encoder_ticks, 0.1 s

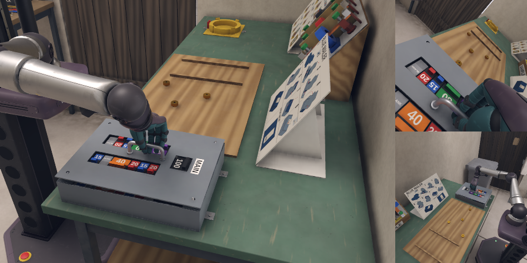R joints 66 73 77 61 -31 95 -105, 524 -232 107, 3 3 -100, -13 99 3, 0, tips 16 45 123, 22 52 126, 5 43 121, -13 47 122, -27 52 108. Torso joints 671. Base. Camera 844 -919 672, -21 80 -56, 96 26 1
2795,2876,2921,2743,1698,3133,857,0,16,45,123,22,52,126,5,43,121,-13,47,122,-27,52,108,671,0,0,2048

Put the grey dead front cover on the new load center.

2797,2876,2921,2746,1698,3131,856,0,21,83,98,17,14,102,5,37,117,-13,46,122,-24,48,107,671,0,0,2048
